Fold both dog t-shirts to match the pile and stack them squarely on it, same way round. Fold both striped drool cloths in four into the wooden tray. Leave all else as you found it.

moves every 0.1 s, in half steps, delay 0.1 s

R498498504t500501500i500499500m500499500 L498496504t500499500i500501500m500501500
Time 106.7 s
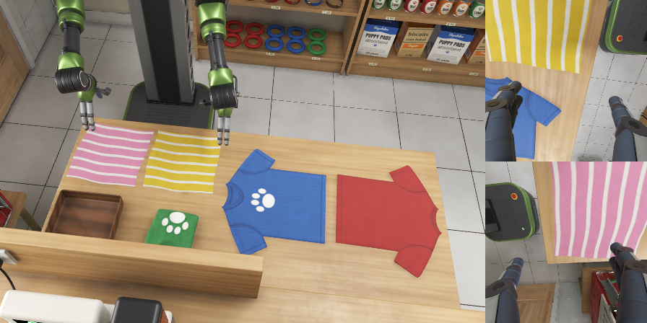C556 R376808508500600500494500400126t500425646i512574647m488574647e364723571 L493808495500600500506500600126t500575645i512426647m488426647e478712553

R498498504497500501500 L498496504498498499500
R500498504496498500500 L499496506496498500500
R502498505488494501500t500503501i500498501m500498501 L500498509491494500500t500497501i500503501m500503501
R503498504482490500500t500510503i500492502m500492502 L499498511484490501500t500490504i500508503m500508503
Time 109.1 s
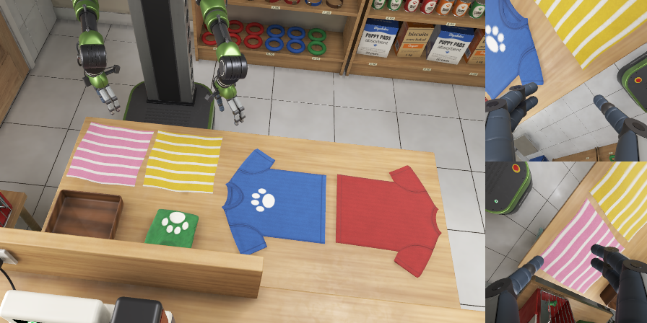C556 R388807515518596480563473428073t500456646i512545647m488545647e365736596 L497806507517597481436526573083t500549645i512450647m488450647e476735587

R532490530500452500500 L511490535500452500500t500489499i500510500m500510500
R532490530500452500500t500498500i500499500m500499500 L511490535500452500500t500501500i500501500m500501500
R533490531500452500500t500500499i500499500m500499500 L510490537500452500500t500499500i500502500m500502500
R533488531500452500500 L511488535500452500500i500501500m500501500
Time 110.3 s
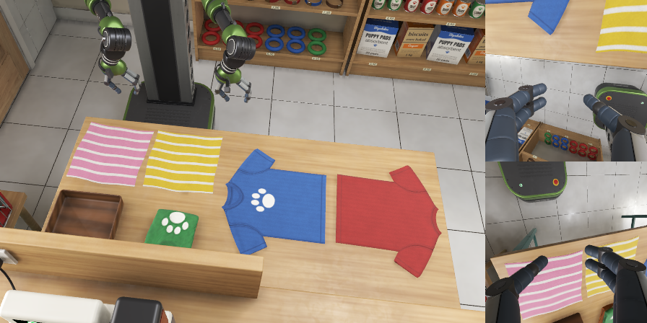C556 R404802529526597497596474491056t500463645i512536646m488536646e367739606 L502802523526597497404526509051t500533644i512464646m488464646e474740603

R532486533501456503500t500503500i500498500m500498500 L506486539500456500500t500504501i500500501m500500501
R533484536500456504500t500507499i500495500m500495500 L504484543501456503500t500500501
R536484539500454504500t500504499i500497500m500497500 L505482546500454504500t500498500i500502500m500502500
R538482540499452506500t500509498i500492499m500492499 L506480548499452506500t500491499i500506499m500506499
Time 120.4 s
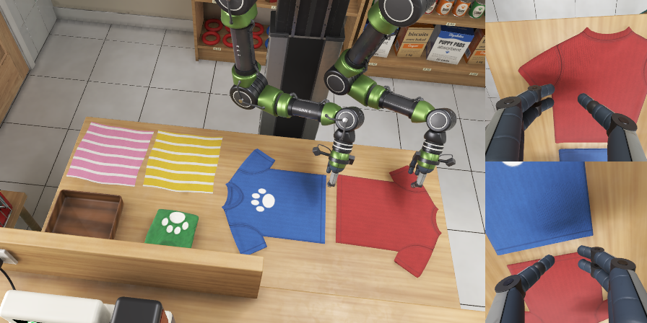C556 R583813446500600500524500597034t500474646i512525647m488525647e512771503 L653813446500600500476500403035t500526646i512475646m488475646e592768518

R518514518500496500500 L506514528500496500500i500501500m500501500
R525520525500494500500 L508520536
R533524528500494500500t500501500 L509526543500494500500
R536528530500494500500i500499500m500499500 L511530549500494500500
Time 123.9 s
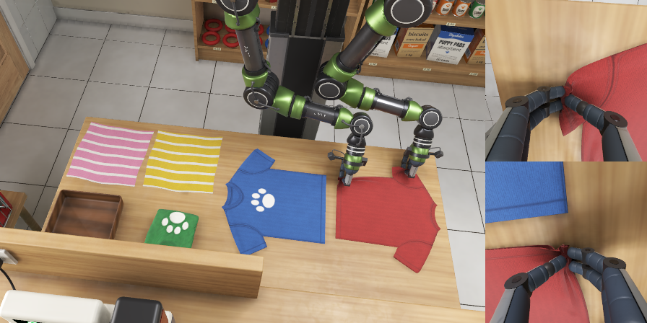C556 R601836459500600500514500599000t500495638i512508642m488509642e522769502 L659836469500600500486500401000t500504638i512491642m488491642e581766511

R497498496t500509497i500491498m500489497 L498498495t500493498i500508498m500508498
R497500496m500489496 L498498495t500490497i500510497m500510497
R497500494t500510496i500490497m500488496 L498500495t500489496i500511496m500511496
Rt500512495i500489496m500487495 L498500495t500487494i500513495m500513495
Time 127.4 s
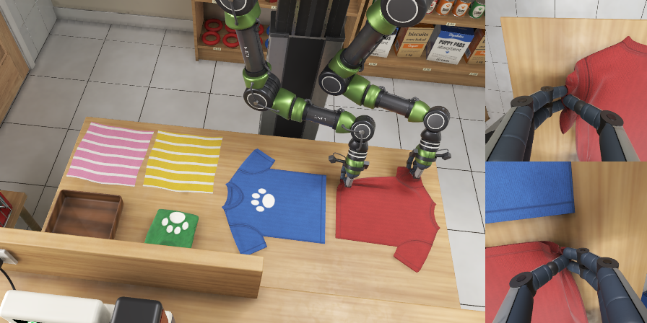C556 R601831455502599512514488598000t500496641i512505644m488508645e523769500 L658824461502599512486512402000t500504640i512493644m488493644e587767517

R498488483520500497500 L489470447518502496500
R496488482520500497500 L490470445520502497500
R496490482520500497500 L490472445520502497500
R495490484517500498500 L491474448517504498500
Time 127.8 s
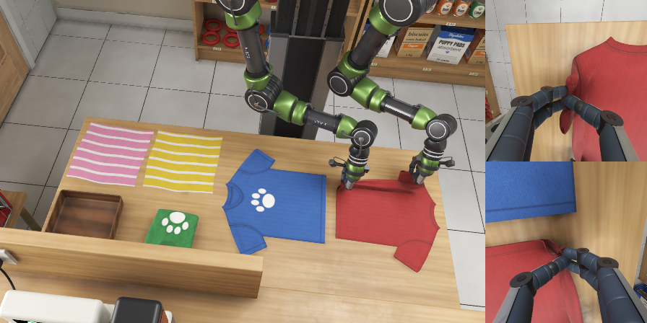C556 R601829453503598522513478597000t500497640i512504644m488507645e524768497 L657819453503598522485522404000t500504640i512493644m488493644e595769517

R495490484515500497500 L491478452515504497500
R496492486513500498500 L492480460513502498500
R496494491510500498500 L493484469510502498500
R497496494507500499500 L493488478507500499500
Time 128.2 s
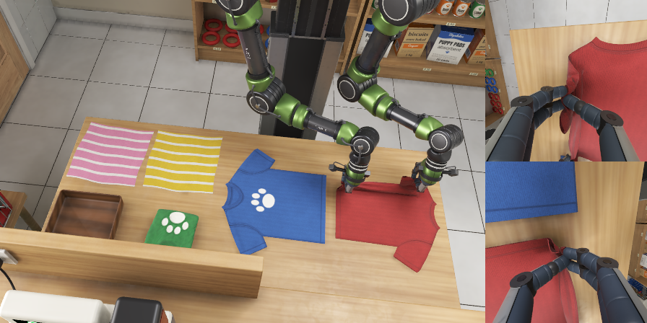C556 R600828450504595530513469594000t500497640i512504644m488507645e526767494 L656815445505595531484531406000t500504640i512493644m488493644e604770512

hold
L496496495
hold
hold
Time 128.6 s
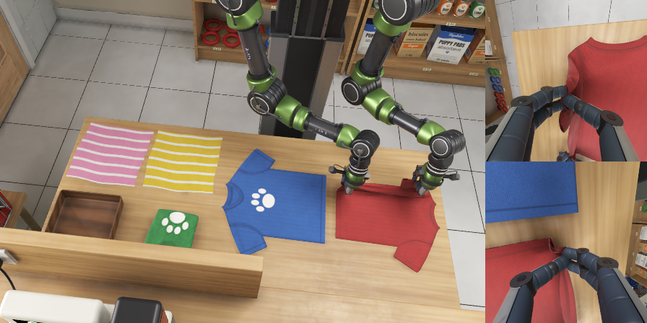C556 R600827450505594534513466593000t500497640i512504644m488507645e526767493 L656814442506594534484534407000t500504640i512493644m488493644e606771510

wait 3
L499498502
hold
R499498502503500499500 L498500499501500498500
R497500501 L497502494503502499500
R498502499507500499500 L495506484507502499500
R497504496510500498500 L493510474510504498500
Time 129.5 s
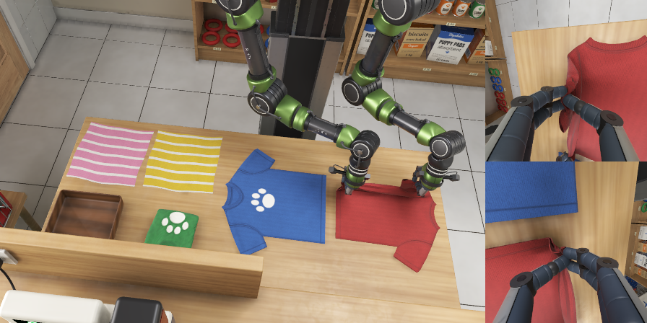C556 R600827449505594534513465593000t500497640i512504644m488507645e526767493 L656814442506594534484535408000t500504640i512493644m488493644e607771509

R497506494514500499500 L494514465515504497500
R496508491517500498500 L491518457518504496500
R496510491520500497500 L491520452518504496500
R497510489520500497500 L490522450518504496500
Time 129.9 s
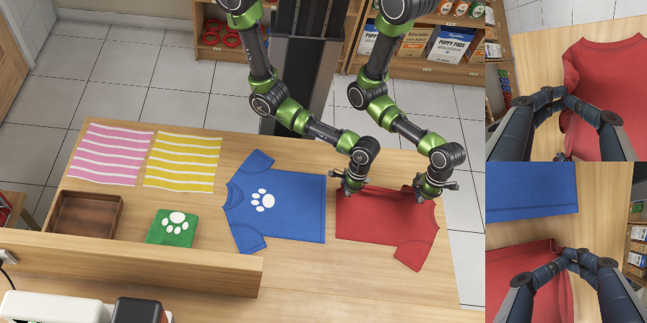C556 R600828448505591541513458590000t500497640i512504644m488507645e528766491 L655817436508591542483542411000t500504640i512493644m488493644e610771504

R497510489518500496500 L490524454518504496500
R496510491518500496500 L493524458516504495500
R497508492515500497500 L492524464515504497500
R497508492515500497500 L492526469514504496500
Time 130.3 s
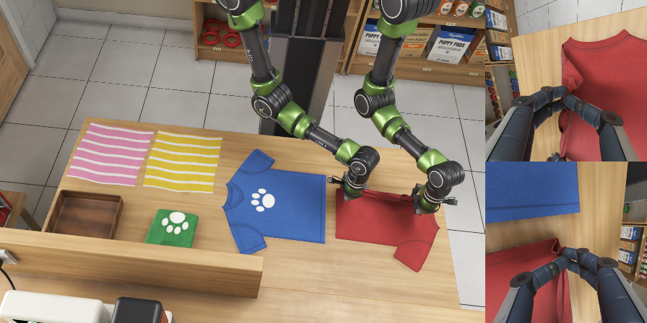C556 R600830447507586550512449585000t500497640i512504644m488507645e530765487 L654821429511586550482551416000t500504640i512493644m488493644e615771495

R497510494514500499500 L493530471513504498500
R497510492513500498500 L493534474513504498500
R497510492513500498500 L495536475513504498500
R497510494513500498500 L494536477511504497500
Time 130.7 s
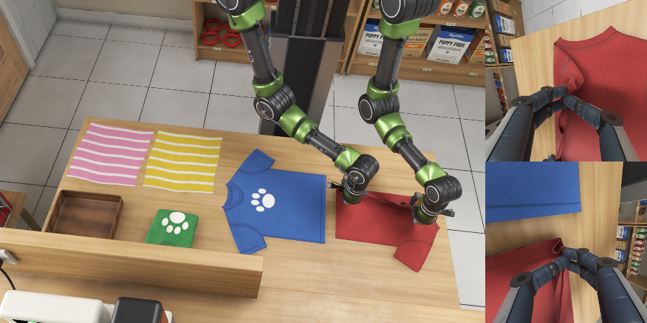C556 R600831446508582557511443581000t500497640i512504644m488507645e531763484 L653826425513582556481558421000t500504640i512493644m488493644e617770489

R497510494513500498500 L495534479511504497500
R497508494510500498500 L496532482509502496500
R497508496507500499500 L496526486508502497500
R499506497505500498500 L496520491
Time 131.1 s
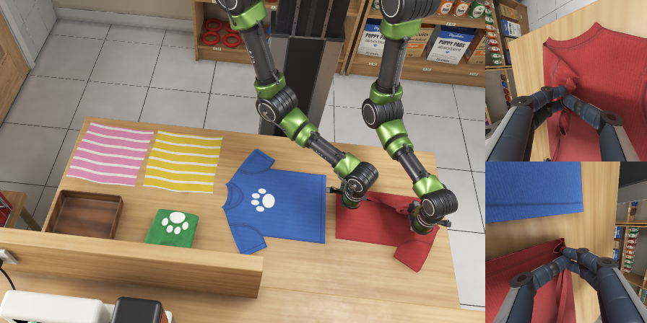C556 R599833444509578562511437577000t500497640i512504644m488507645e533762481 L653831421516578561481563425000t500504640i512493644m488493644e619769483

R498502499 L497512494503502499500
hold
hold
hold
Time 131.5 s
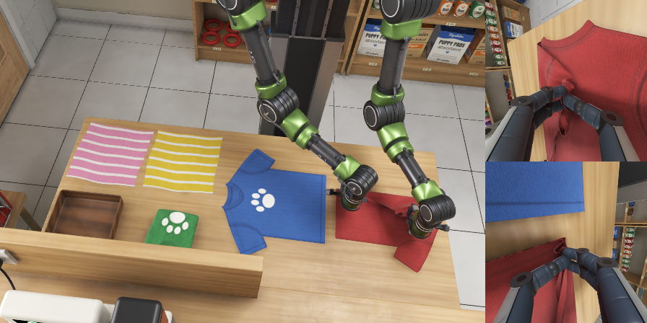C556 R599834444509577564510436576000t500497640i512504644m488507645e534761479 L653833420516576562480564426000t500504640i512493644m488493644e619769480

L499498502
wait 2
R498500499
R497500494
R497500489 L498500499
R496500486t500516491i500486492m500482491
R498500487t500514492i500487493m500484492 L497500496
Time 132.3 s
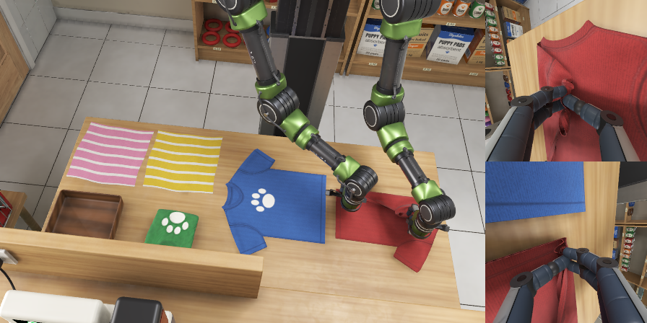C556 R599834443509577564510436576000t500497640i512504644m488507645e534761479 L653833420517577562480564426000t500504640i512493644m488493644e619769480

R498500490t500513493i500488494m500485493 Lt500484492i500516493m500516493
R499498493497500501500t500509496i500492496m500489495 L497496496498500499500t500489495i500511495m500511495
R497496496t500497502i500502500m500499499 L499496497497500501500t500493497i500508496m500508496
R497496496t500487505i500511503m500508502 L497496496t500497499i500505498m500505498
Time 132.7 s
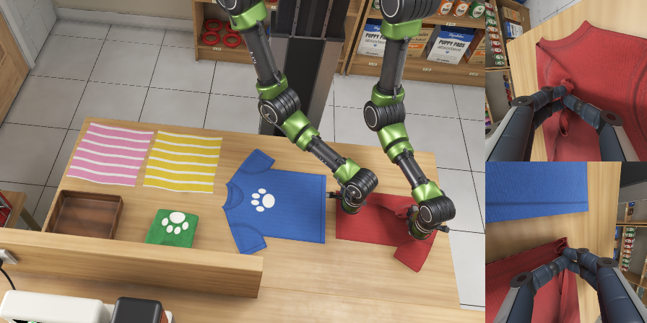C556 R599834441509577564511436576000t500497640i512504644m488507645e535760477 L653834419517577562480564426000t500504641i512492645m488492645e619769479

R496496498497500501500 L499496497497500501500t500505502i500498500m500498500
R496496498496500500500t500483504i500513502m500512502 L497496496496500500500t500515505i500489502m500489502
R498496499t500494502i500505501m500505501 Lt500512505i500492502m500492502
R498496499t500493500i500506500m500506500 Lt500514503i500489502m500489502
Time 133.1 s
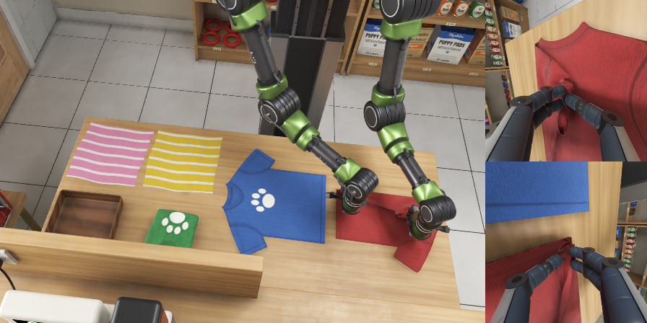C556 R599834440509578562511437577014t500484645i512515646m488515647e534760477 L653833419516578561480563425003t500509643i512490645m488489645e620769479

R497498501497500501500t500493500 L497498501497500501500t500507501
Rt500493500 Lt500505500m500496500
Rt500494501 Lt500504500i500498500
R499500502t500494501 Lt500504500
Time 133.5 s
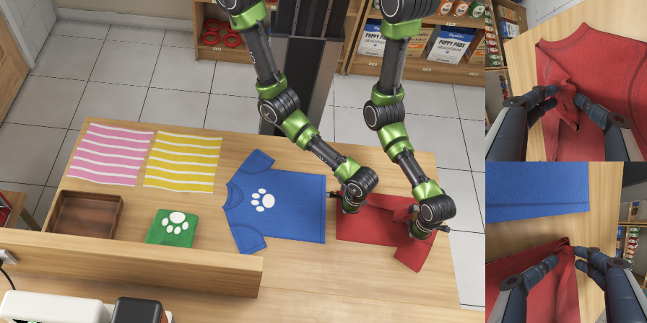C556 R599833440509579561511438578024t500480645i512520647m488520647e534760478 L652833418516579560480562424023t500520645i512479647m488479647e619769480

Lt500504501
L499498502t500505501
Rt500495502
Rt500495502
R497500501496500500500t500494502 L500500500496500500500t500505501
R498500499490500502500 L498498499492498503500
R497500496483500502500t500494502 L497498496482498504500
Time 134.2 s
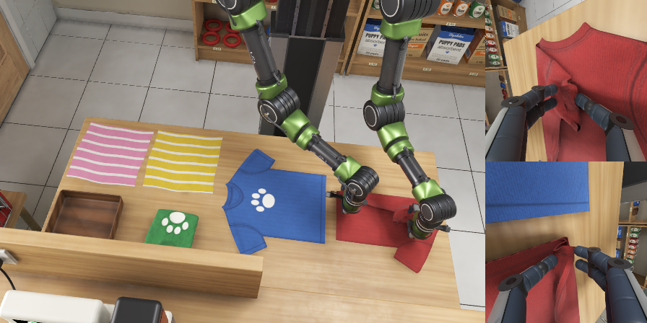C556 R599833440509579561511439578025t500478645i512521647m488521647e534760478 L652833418516579559480561424025t500521645i512479647m488479647e619769480

R497498494473500504500 L496496495474498507500t500505502
R496498491466500505500 L495496493466496509500
R496496491459500505500 L496496491460496511500
R497496489459500505500 L497496489459496510500t500503501
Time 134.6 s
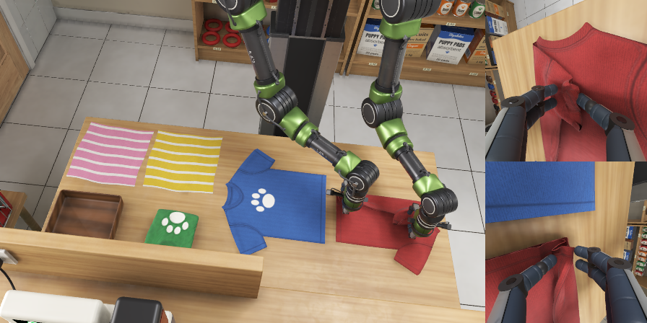C556 R599833439507586551512448585027t500477646i512521647m488521647e532762482 L652833417513586550479552417027t500523646i512479647m488479647e618770485

R496496486459500505500 L497496489459496510500
R496498486461500506500t500499500 L496496486461496509500t500501500
R496498486463500505500t500501500 L496498486464496508500t500498500
R496500486466500505500t500504499 L497498485467496507500t500497499
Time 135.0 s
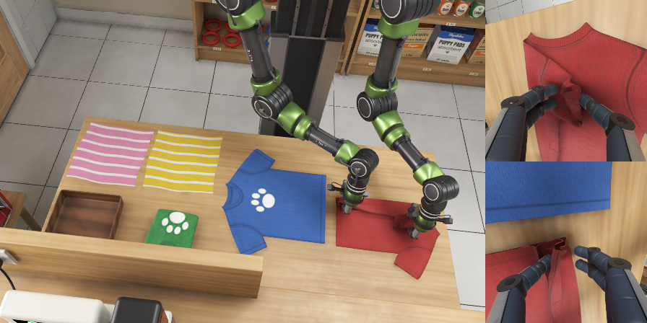C556 R598832436505595532513468594030t500473647i512521647m488521647e530765487 L652833415507595531478532408030t500526647i512479647m488479647e616771493

R497500485468500506500 L498500483468496506500t500497499
R495502484470500505500t500503499 L497500480472494506500
R496502482475500505500 L498500478475494505500
R496502482480500503500 L496500478479494505500
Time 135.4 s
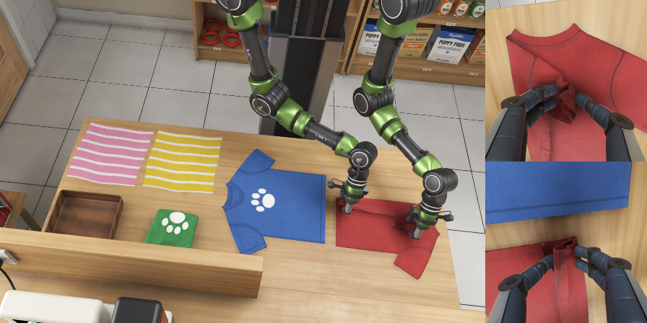C556 R598833433502599515514485598027t500477646i512521647m488521647e528766491 L651833411503599515480515403027t500523646i512479647m488479647e614771497

R497500480484500501500 L496500478485494503500
R495500479488500501500 L494500477487494502500
R495500479490500502500 L495498475490494502500
R495500479493500501500 L495498475490494502500
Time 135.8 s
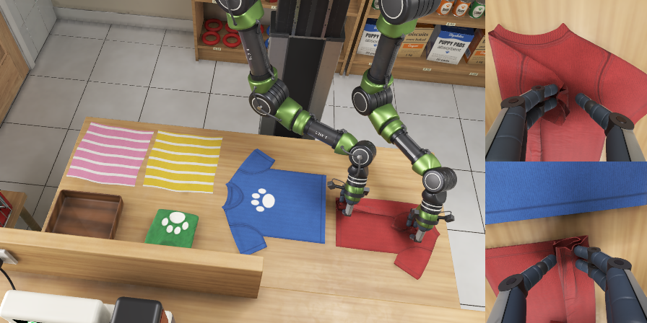C556 R597833430501600505514495599026t500477646i512521647m488521647e528766492 L651833407501600505483505402027t500523646i512479647m488479647e614771498

R495500479493500501500 L496498473
R496498478 L496498473496496500500
R494498477496500500500 L494498472496498500500
R493496474 L495496470
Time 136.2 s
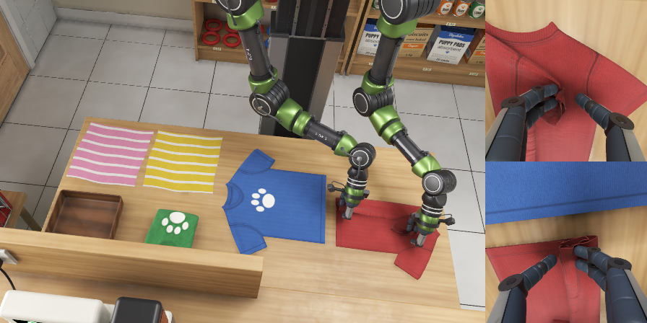C556 R597833426500600501514499599026t500477646i512521647m488521647e528766491 L650833403500600501485501401027t500523646i512479647m488479647e614771497

R493492469 L494492468
R494486465 L494484465
R494478461 L493478462
R491472457 L492470460
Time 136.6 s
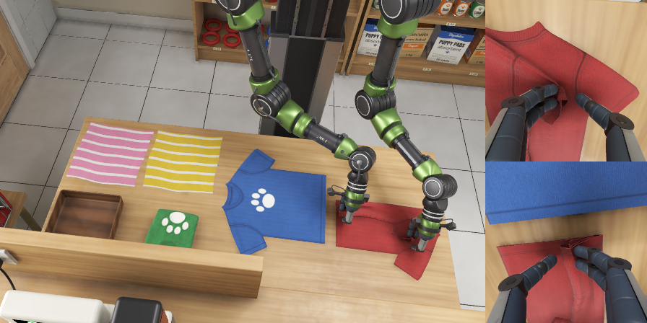C556 R596833421500600500514500599026t500477646i512521647m488521647e529765489 L650832398500600500486500401027t500523646i512479647m488479647e616771494

R491466457 L493466458
R491462457 L492464460
R492462460 L492462460
R493464462 L492464464
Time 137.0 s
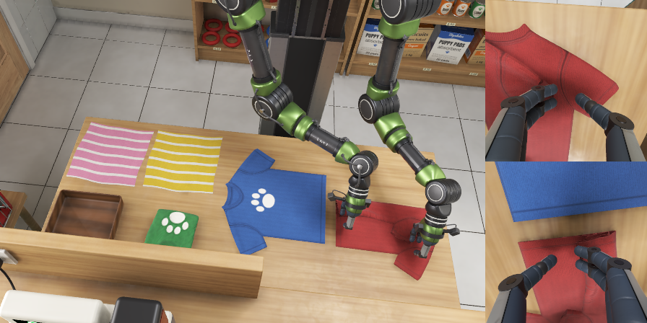C556 R595828415500600500514500599026t500477646i512521647m488521647e530764486 L649828391500600500486500401027t500523646i512479647m488479647e618770489

R494466465 L493466469
R494474472 L494474477
R494480481 L496480482
R497486489 L497486489
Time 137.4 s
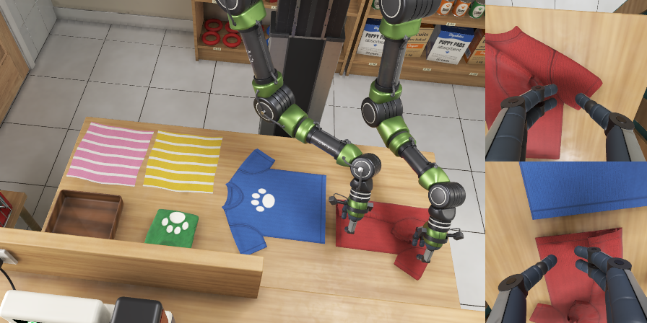C556 R594823409500600500514500599026t500477646i512521647m488521647e531763483 L648823386500600500486500401027t500523646i512479647m488479647e619770484

R497492496 L497492496
hold
hold
R499502497t500501500 L499500497
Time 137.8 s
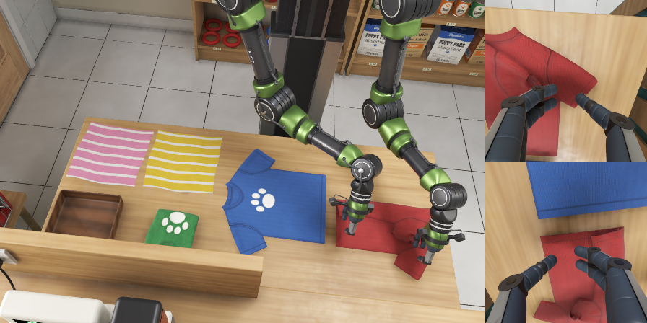C556 R594822407500600500514500599026t500477646i512521647m488521647e532763482 L648822385500600500486500401027t500523646i512479647m488479647e619769483

R497506492m500499500 L497504492t500499500i500502500m500501500
R498512483t500501500i500499500 L499512481i500501500
R495518475 L499518472
R495524470t500505498i500497499m500497499 L498524465t500499500
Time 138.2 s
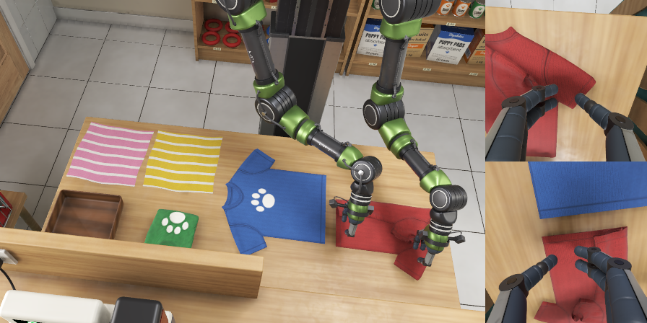C556 R594823406500600500514500599025t500478646i512520647m488520647e532762481 L648823383500600500486500401025t500522646i512480647m488480647e620769482

R494528465t500502500i500498500m500498500 L498528461i500501500m500501500
R494530465t500505499i500497499m500496499 L496530460t500499500
R495532466t500509497i500493498m500492498 L497530462
R496530473t500499500i500500501m500500501 L496528469
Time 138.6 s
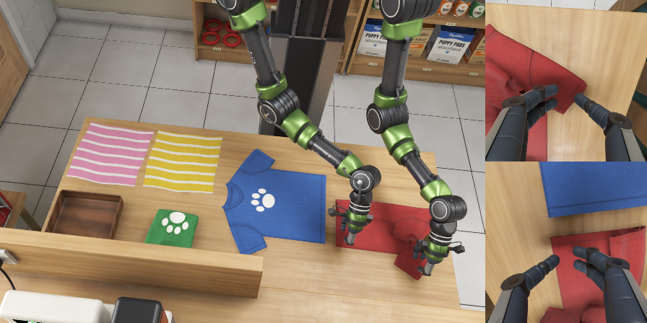C556 R593827400500600501514500599018t500483645i512518646m488517646e534760478 L648827377500600500486500401023t500521645i512480647m488481647e621768476

R497526480t500496501i500502501m500502501 L498526478
R497524489m500504501 L498522487
R497520496 L498520495
R498518499 L498518499
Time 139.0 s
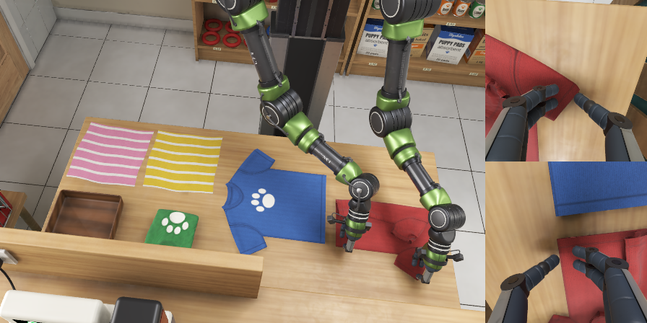C556 R593832397500600501514500599020t500481645i512518646m488518647e536759475 L648832373500600500486500401023t500521645i512481647m488481647e622766472

R497518501 L499516502
R497516501 L499514502
R496514503 L499512502
R499510502 L499510502
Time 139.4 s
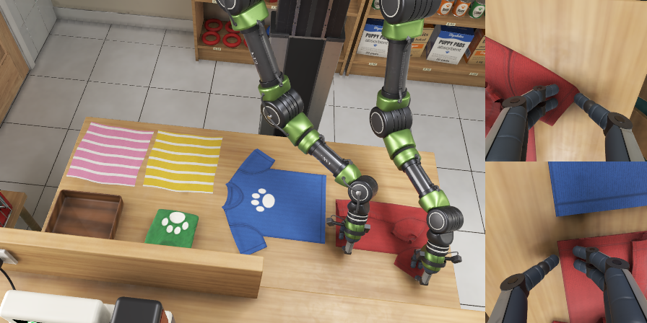C556 R593835397500600500514500599021t500481645i512518647m488518647e536758474 L648835373500600500486500401023t500521645i512481647m488481647e622766471

R498508504 L499506502
hold
L499504502
hold
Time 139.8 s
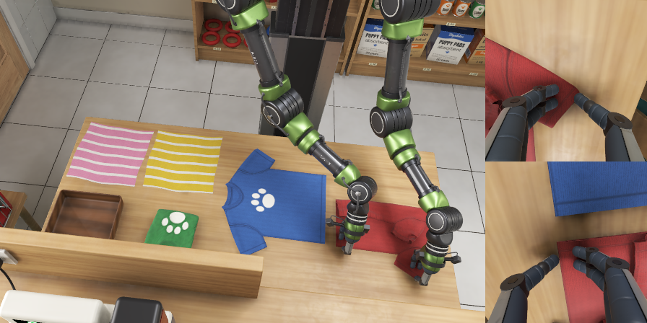C556 R593835397500600500514500599020t500481645i512518646m488518646e537758473 L648835373500600500486500401023t500521645i512481647m488481647e622766471

Rm500501501
Ri500501501
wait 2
R499506502 L499506502
R499508502t500502501i500499501m500499501
R498508504t500504499i500497499m500497499 L498508504t500494498i500505499m500505499
R499508506t500502500i500497500m500498500 L499508506t500487495i500510497m500510497
R498508508t500505498i500496499m500496499 L498506508t500478490i500517493m500517493
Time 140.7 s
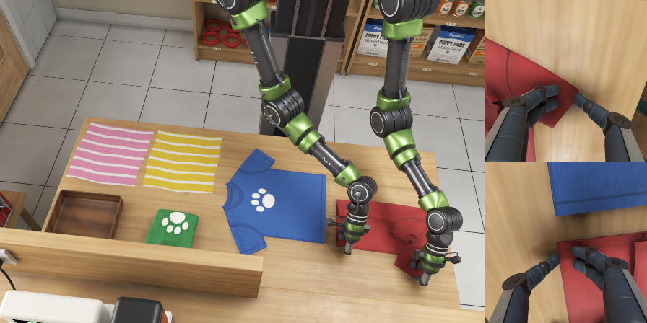C556 R593836397500600500514500599016t500483645i512516646m488516646e537757473 L648836373500600500486500401018t500518644i512483646m488483646e623766471

R498506508t500511496i500492498m500492498 L500504509t500476487i500520491m500520491
R497506510t500501500i500501501m500501501 L500502509t500483491i500516494m500515494
R497504510t500509496i500493498m500494498 L500498509t500488494i500512496
R497504510t500517491i500486495m500487495 L499498511t500488494m500513495
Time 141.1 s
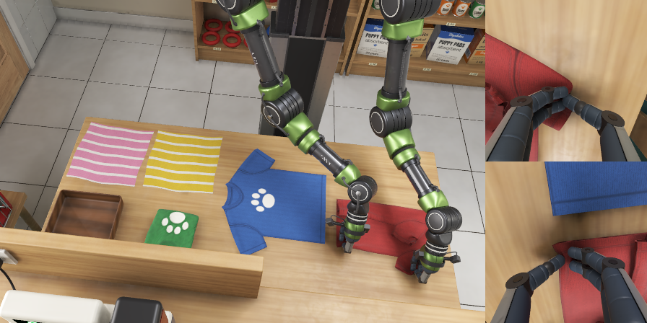C556 R594836397500600500514500599006t500489643i512511644m488511644e537758474 L648836374500600500486500401000t500504639i512495642m488493642e622766472

R499504511t500523487i500482492m500483492 L499500511t500486493i500512494m500514494
R497502510i500485493m500485493 L499500511t500485492i500513494m500514494
R497502510t500516491i500485493m500487494 L500500509t500484492
R497502510t500514493i500485493 L500500509m500515493
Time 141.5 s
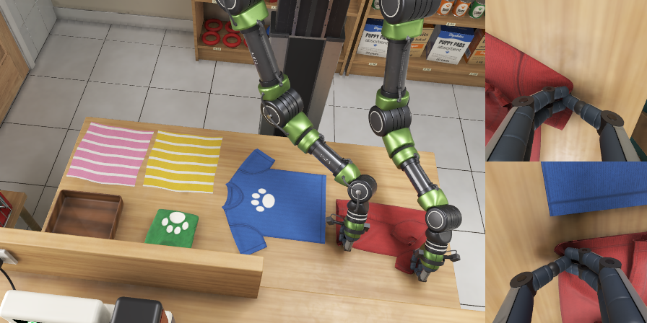C556 R594836398500600500514500599000t500499638i512506643m488504642e536758475 L648836375500600500486500401000t500504639i512495643m488494643e622767473

R499502511m500488495 L500500509t500483491i500514493m500516493
R499500511t500514492i500486493 L499500511
R499500511t500514492m500487494 L499502511
Rm500487494 Lt500483490i500515492m500516492
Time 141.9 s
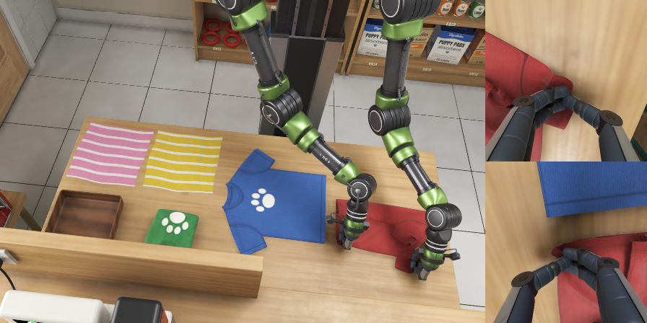C556 R594836400500600500514500599000t500500639i512504642m488504642e536759475 L648836376500600500486500401000t500504640i512495643m488494644e622767474

Ri500486494 L499502506
Rt500515491i500486493
Rm500486493
Ri500486493
hold
Rt500516491
hold
hold
Rt500516490i500485492m500485493
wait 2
L498498504
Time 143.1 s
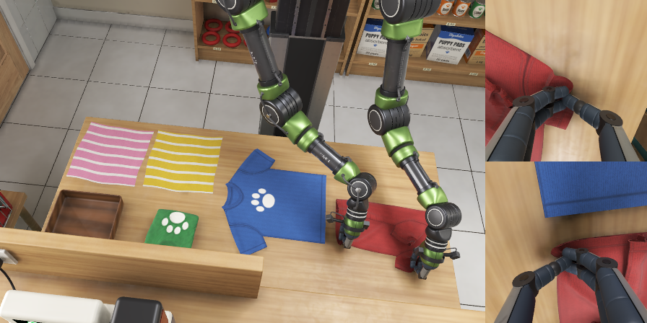C556 R594836400500600500514500599000t500500640i512503643m488503643e536759476 L648836377500600500486500401000t500504640i512495643m488494644e622767475

R498498504497500501500t500517490m500485492 L499494506
R499494506 L498486508497500501500
R499490506495500502500 L500478509496500500500
R498488508493500501500i500484492 L499470511493500501500
R498484508493500501500 L501466512493500501500m500517492
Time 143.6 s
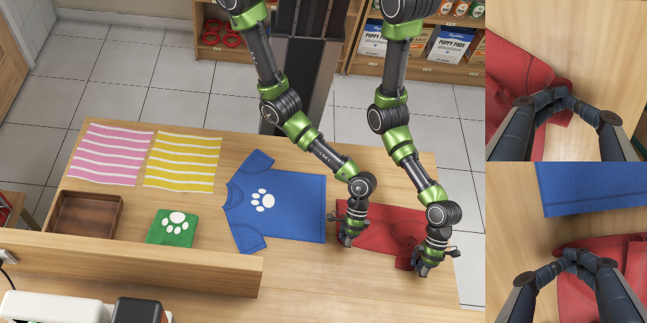C556 R594835400499600499514502599000t500500640i512503643m488503643e535760477 L648834377499600499486499401000t500503640i512495643m488494644e621768476

R498484508493500501500 L501466512493500501500
R499484506493500501500m500485492 L499470511493500501500
R500486504i500484491 L500476509t500483490
R500490504496500500500 L499480506496500500500i500516492
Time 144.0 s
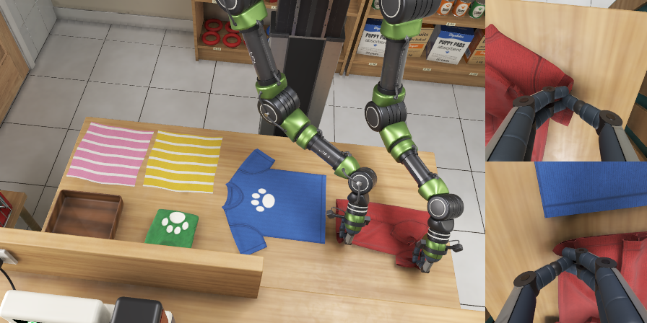C556 R594833401499600495514505599000t500501640i512503644m488503643e534761479 L648830379499600495486495401000t500503640i512495643m488494644e621769479

Rt500516490
Lt500483490m500517491
hold
hold
hold
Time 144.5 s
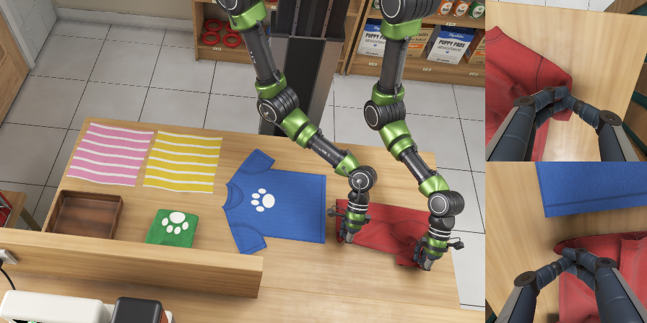C556 R594832401499600493514507599000t500501640i512503644m488503643e534761480 L649828379499600494486493401000t500502640i512495644m488494644e620769481

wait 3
R498496504497500501500 L499492506497500501500
R498496504496500500500 L500486509496500500500
R499494506493500501500 L501476516493500501500
R499490506490500502500 L501466523490500502500
R500488509487500502500 L503460529487500502500
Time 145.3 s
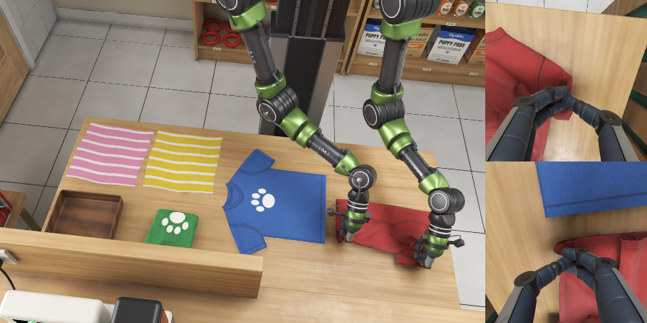C556 R594832402499600491514509599000t500501640i512503644m488503643e533762480 L649826380499600491486491401000t500502640i512495644m488494644e620769483

R499488511485500503500 L503458533485500503500
R499490511483500502500 L504460536483500502500
R499490511483500502500 L503466538483500502500
R501492512483500502500m500485492 L505472539483500502500
